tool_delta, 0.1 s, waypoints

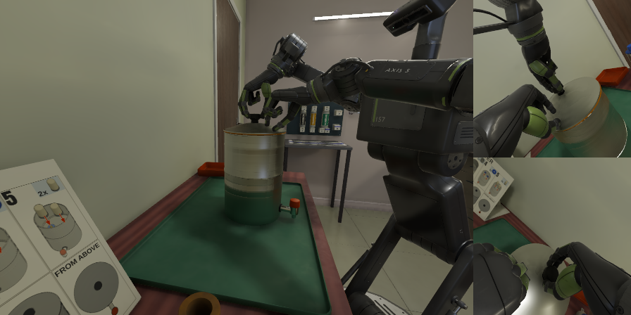R 60 19 681, -1 100 0, -100 -1 7, 29, tips 14 25 124, 24 68 125, 6 71 125, -10 42 56, -22 42 51. L 103 46 619, -42 86 28, 72 51 -48, 4, tips 16 -33 124, 16 -60 125, 6 -44 75, -10 -40 66, -22 -39 60. Base. Camera 359, 0 23 97, 100 -1 0

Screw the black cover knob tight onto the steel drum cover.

R498499503500499508486t503519494i498494498m500488497r501499500l500500500 L500501503499500500507t500507502i500500500m500500500r500500500l500500500 B500500500
